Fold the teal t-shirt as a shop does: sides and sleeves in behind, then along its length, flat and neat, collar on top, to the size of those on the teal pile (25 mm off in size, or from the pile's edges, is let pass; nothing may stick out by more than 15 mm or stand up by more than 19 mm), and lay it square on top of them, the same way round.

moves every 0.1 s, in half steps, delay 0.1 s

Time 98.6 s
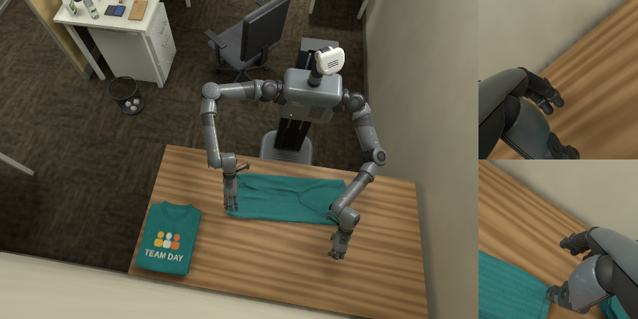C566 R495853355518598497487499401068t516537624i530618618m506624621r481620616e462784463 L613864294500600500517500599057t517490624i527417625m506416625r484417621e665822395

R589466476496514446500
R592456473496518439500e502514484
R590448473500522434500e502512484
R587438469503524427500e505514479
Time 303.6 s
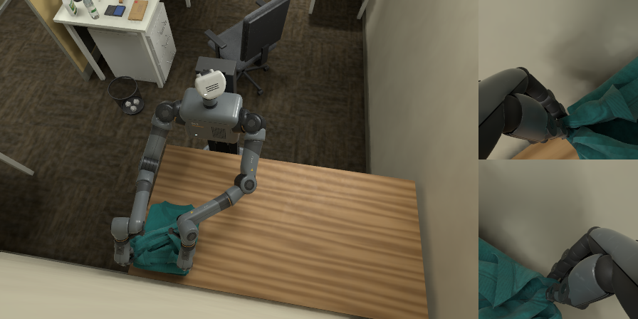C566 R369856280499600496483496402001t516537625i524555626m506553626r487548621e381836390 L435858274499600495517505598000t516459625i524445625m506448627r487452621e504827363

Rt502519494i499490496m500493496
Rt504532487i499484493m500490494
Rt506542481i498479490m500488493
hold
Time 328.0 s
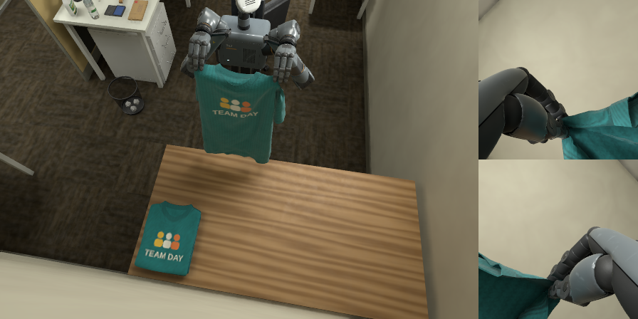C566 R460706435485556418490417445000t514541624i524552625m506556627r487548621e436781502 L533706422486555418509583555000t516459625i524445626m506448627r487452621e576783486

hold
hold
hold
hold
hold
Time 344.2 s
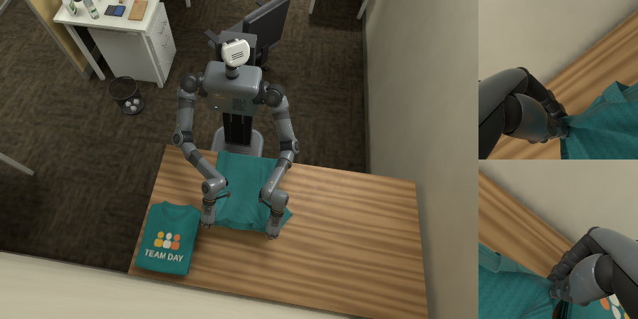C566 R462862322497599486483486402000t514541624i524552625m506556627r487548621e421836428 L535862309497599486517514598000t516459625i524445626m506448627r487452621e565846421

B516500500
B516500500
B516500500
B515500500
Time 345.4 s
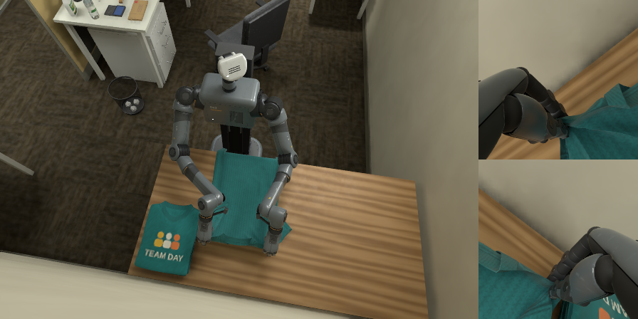C566 R459862302497599486483486402000t514541624i524552625m506556627r487548621e418836409 L532862290497599486516514598000t516459625i524445626m506448627r487452621e561846402

B512500500
B512500500
B511500500
B511500500
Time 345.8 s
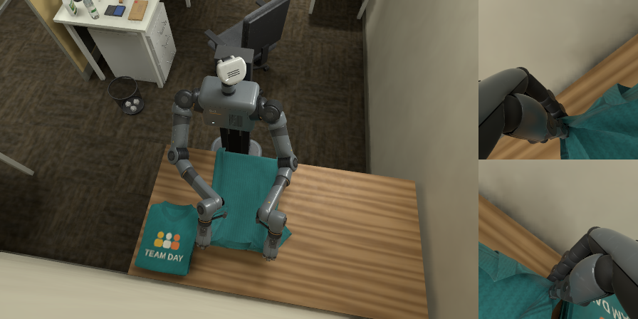C566 R458862297497599486483486402000t514541624i524552625m506556627r487548621e417836404 L531862285497599486516514598000t516459625i524445626m506448627r487452621e561846397

B510500500
B510500500
B509500500
B509500500
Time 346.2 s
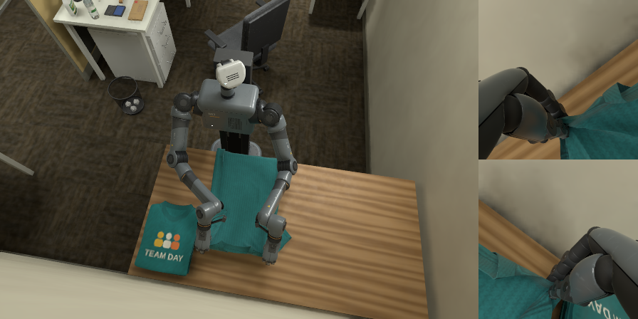C566 R457862293497599486484486402000t514541624i524552625m506556627r487548621e416836399 L531862280497599486516514598000t516459625i524445626m506448627r487452621e560846393

B509500500
B508500500
B507500500
B507500499
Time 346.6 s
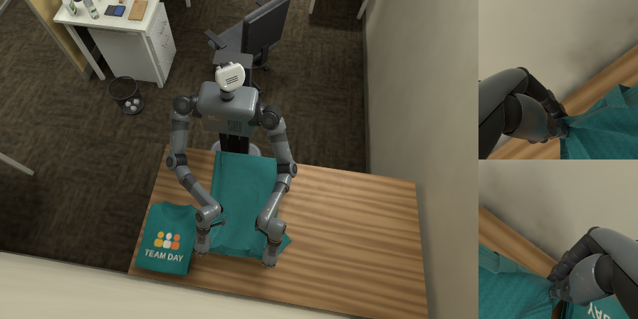C566 R457862289497599486484486402000t514541624i524552625m506556627r487548621e416836395 L530862277497599486516514598000t516459625i524445626m506448627r487452621e559846389

B507500499
B506500500
B505500500
B505500500
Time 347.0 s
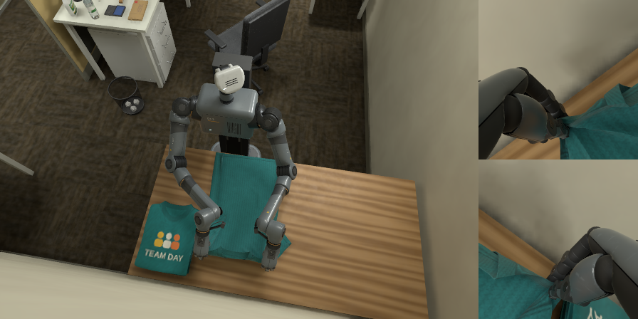C566 R456862286497599486483486402000t514541624i524552625m506556627r487548621e415836393 L530862274497599486516514598000t516459625i524445626m506448627r487452621e559846386

B504500500
B504500500
B503500500
B503500500
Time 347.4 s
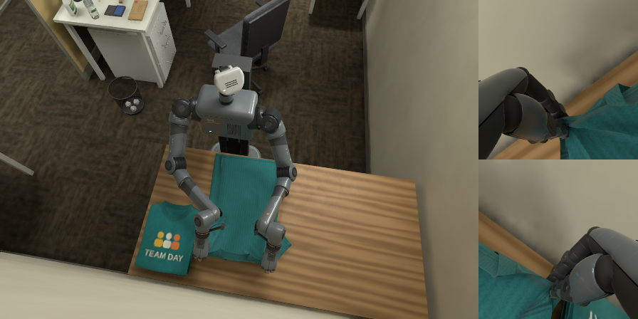C566 R456862284497599486484486402000t514541624i524552625m506556627r487548621e415836391 L529862272497599486516514598000t516459625i524445626m506448627r487452621e558846384

hold
B502500500
hold
hold
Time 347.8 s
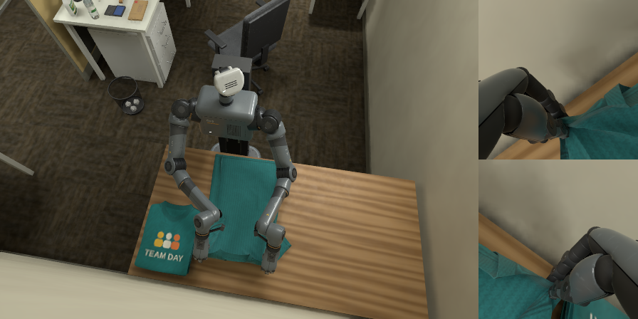C566 R456862283497599486484486402000t514541624i524552625m506556627r487548621e415836390 L529862271497599486516514598000t516459625i524445626m506448627r487452621e558846383

hold
hold
hold
hold
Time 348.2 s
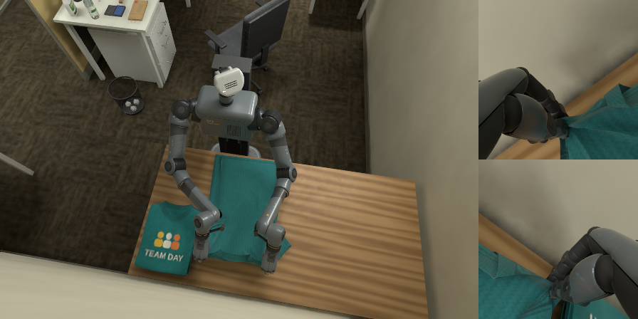C566 R456862283497599486484486402000t514541624i524552625m506556627r487548621e415836389 L529862271497599486516514598000t516459625i524445626m506448627r487452621e558846383

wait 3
R500502500 L500502500
R499504497 L499504496
R498508493 L498508493
R498512489 L498512489
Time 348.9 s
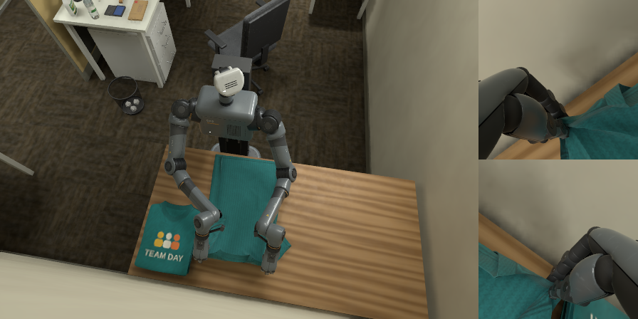C566 R456863283497599486484486402000t514541624i524552625m506556627r487548621e415836390 L529863270497599486516514598000t516459625i524445626m506448627r487452621e558846383

R496518488 L498518487
R495522485e500490494 L497520484501500498500
R493524483501502498500e495482490 L498522482
R493524483 L498522482
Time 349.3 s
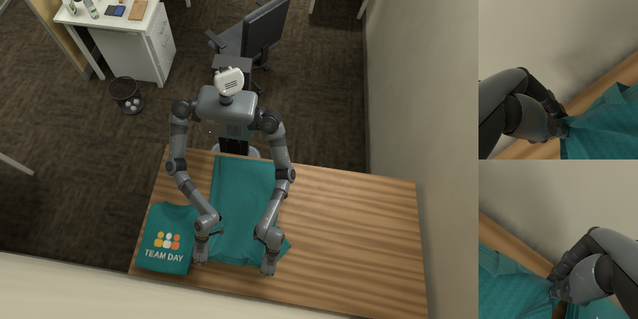C566 R455867280497599487484486402000t514541624i524552625m506556627r487548621e416835389 L529867267498599487517514598000t516459625i524445626m506448627r487452621e556845381

R495524485503500499500 L497524484502502501500
R498524487 L499526485
R498524487502500501500 L497524484503500499500
R496526486 L496526486
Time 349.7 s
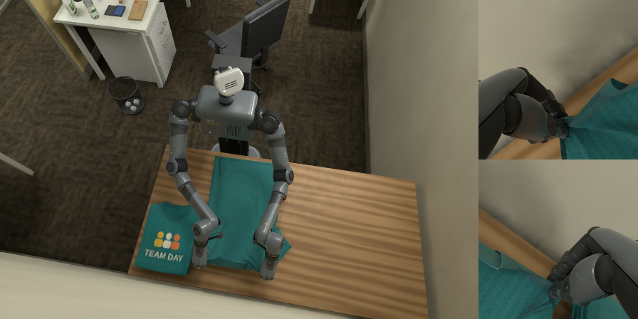C566 R454873276498599488483488402000t514541624i524552625m506556627r487548621e418833387 L528872263498599488517512598000t516459625i524445626m506448627r487452621e554844379

R496526486503500499500 L496524488503500499500
R496526488503500499500 L498526489
R500526489503500499500 L498526489503500499500
R500526489504500499500 L500526489504500499500
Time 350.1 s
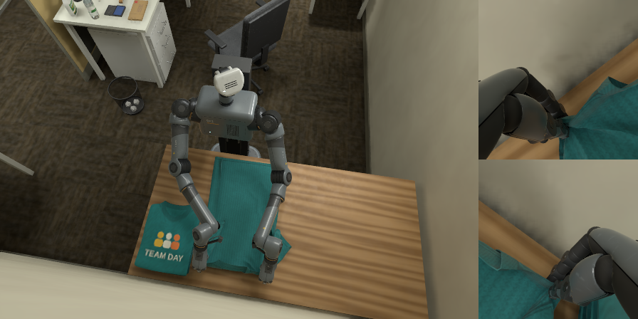C566 R453878274498600490483490402000t514541624i524552625m506556627r487548621e422831386 L528878261498600490517510598000t516459625i524445626m506448627r487452621e551842377

R499522491 L499522491
R498516493 L498518493503500499500
R499510496500500500500 L499510496
R499506497 L499504497
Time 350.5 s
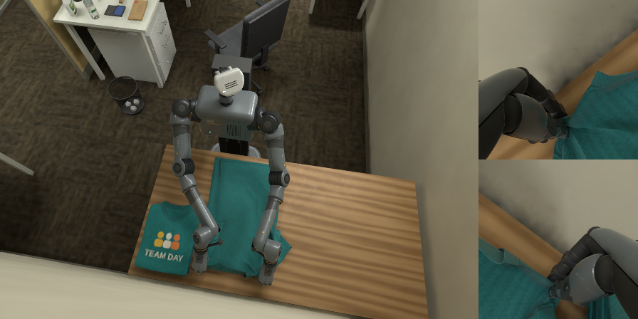C566 R453883272499600492483492402000t514541624i524552625m506556627r487548621e427829384 L528883259499600493517507598000t516459625i524445626m506448627r487452621e547840374

R498504499502500501500
L500502500
hold
hold
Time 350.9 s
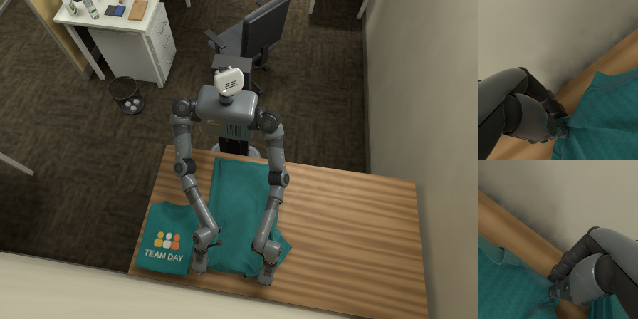C566 R453884271499600493483493402000t514541624i524552625m506556627r487548621e429828384 L528883258499600493517507598000t516459625i524445626m506448627r487452621e547839374

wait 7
Rt507532485i499483492m500487493r500502500 Lt505466484i498519491m500512493r500498500
Rt504512494i500498498m500499497r499511501 Lt503487494i500504497m500498498r499493500
Rt503488499i501514500m500511499r498521501 Lt501511499i501488499m500486499r498476502
R499500497498500499500t503479500i502519500m500515499r498522500 L499498497t501518500i502483500m500484499r498477500
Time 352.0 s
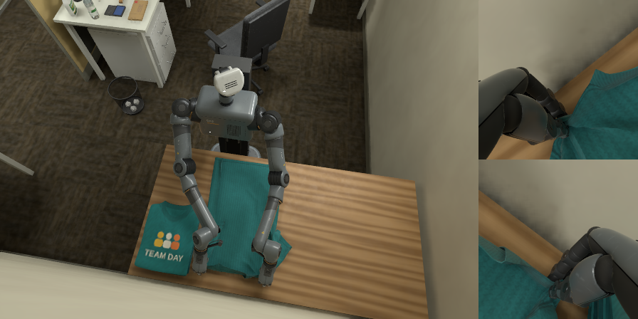C566 R453884271499600493483493402000t514541623i524554625m506557626r487555622e429828384 L528883259499600493517507598000t516458624i524443625m506445626r487447621e547840374

Rt502476500i502520499m500516498 L499498497499500502500t500525499i502482499m500486498r498483500
R499502497498500499500t500487500i501510499m500509499 L499500497497500501500t500515500i501491500m500490499r499494498
R501500498496500501500t500496500i500503500 L499500497t500506500i500498500r500498499
R501500496496500501500 L499500496496500501500
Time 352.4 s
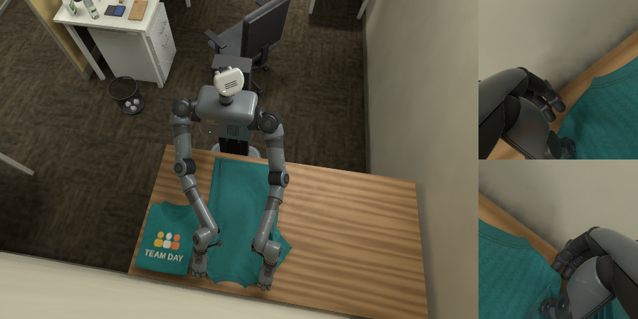C566 R453884271499600492483492402038t517520623i526574624m506574624r485573621e429828384 L527883258498600492517508598037t517480624i526426624m506428624r485427621e547839374

R499500496496500501500t500501500 L499498496t500499500
R498498495496500501500m500499500 L499500496496500501500
R498498493493500502500 L498498493493500502500
R498498493491500501500 L498498493493500502500
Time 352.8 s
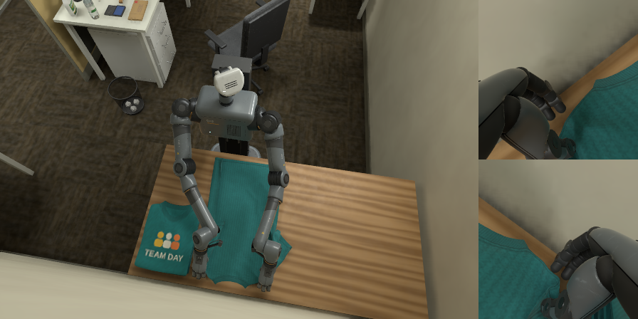C566 R453883269498599488483488402037t517520623i526573625m506573625r485573621e428829384 L527883257498599489517512598037t517480624i526427625m506427624r485426621e547840374

R500496494494500500500 L498496493493500502500
R498494493496500501500 L498494495493500502500
R499492496496500501500 L499492496
R499490497 L499490497
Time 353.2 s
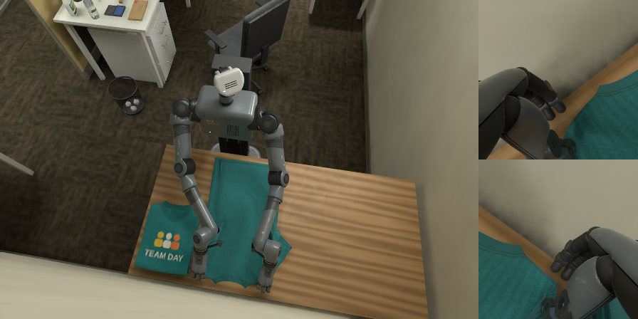C566 R453883268498599483483483403037t517520623i526573625m506573625r485573621e428829384 L527882255497599484517517597037t517480624i526427625m506427624r485426621e547840375

R498484499 L499484497
R498478499 L501478498
R498474499 L503474499
R501470498 L501470498
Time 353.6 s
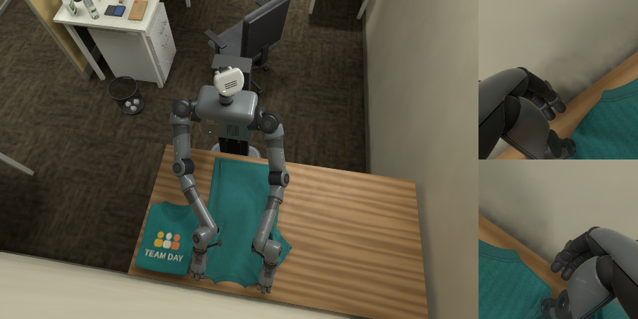C566 R452879267498598483483483403037t517520623i526573625m506573625r485573621e427829384 L527878254497599484517517597037t517480624i526427625m506427624r485426621e547840374

R501470498 L500468500
R499470502 L499468502
R500466506 L502468505
R500464513 L505464510
